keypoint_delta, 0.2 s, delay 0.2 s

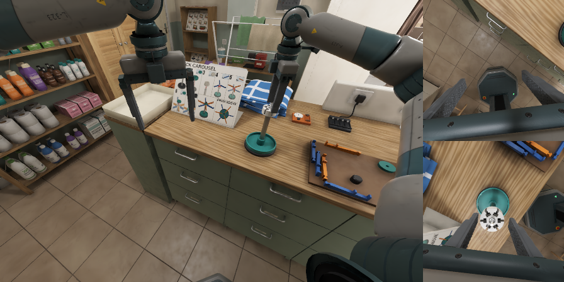R 239 309 550, 0 100 0, -9 0 -100, 70. L -124 255 366, 0 100 0, 96 0 30, 128. Base. Camera 540, 0 67 74, 100 0 0

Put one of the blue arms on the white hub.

R571507424501500459497499540 L500500499
